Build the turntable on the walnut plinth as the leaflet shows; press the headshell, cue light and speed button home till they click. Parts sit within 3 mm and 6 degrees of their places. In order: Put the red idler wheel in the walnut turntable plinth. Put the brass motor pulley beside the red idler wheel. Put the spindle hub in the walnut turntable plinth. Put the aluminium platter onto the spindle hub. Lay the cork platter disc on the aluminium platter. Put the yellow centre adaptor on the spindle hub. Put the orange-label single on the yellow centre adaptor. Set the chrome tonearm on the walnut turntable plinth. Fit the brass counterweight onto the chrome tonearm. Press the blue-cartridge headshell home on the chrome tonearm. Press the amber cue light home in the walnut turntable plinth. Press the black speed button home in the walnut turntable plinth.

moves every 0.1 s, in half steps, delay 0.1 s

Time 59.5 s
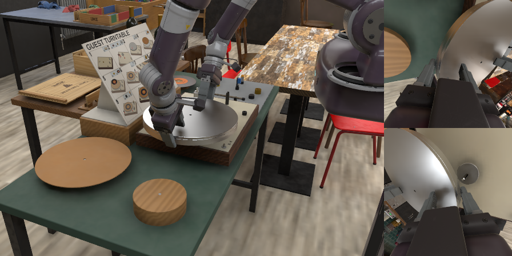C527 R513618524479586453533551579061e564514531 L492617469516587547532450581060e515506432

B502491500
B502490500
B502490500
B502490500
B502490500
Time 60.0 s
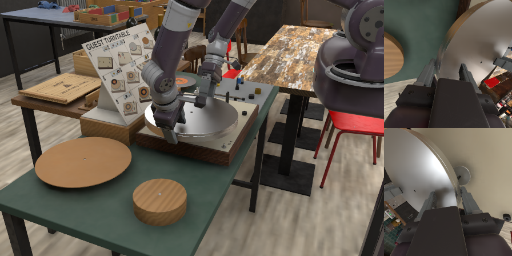C527 R514618529479586453533551579061e565514536 L492617474517587547532450581060e516506437

B502489500
B502489500
B502489500
B502489500
B502490500
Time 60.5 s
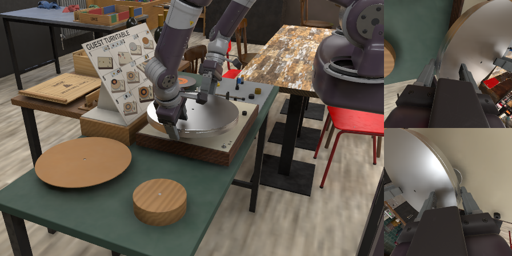C527 R515618535479586453533551579061e566514541 L494617480517587547532450581060e516506442

B502490500
B502489500
B502489500
B502489500
B502490500
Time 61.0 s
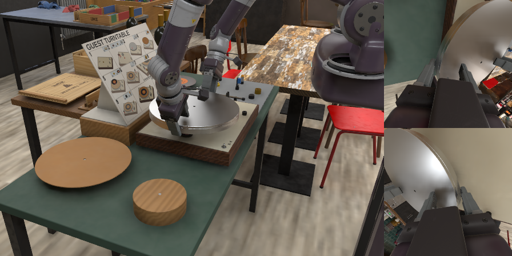C527 R517618541479586453533551579061e567514548 L495617486517587547532450581060e518506449

B502490500
B501490500
B501490500
B502491500
B502491500
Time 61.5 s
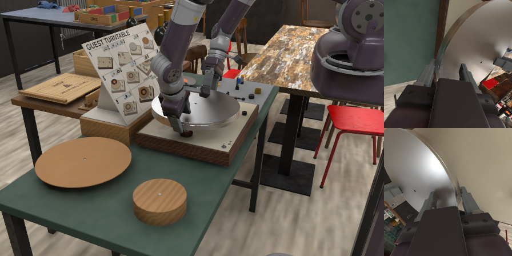C527 R518618546479586453533551579061e568514552 L496617491517587547532450581060e519506453

B502491500
B502492500
B501493500
B501493500
B501493500
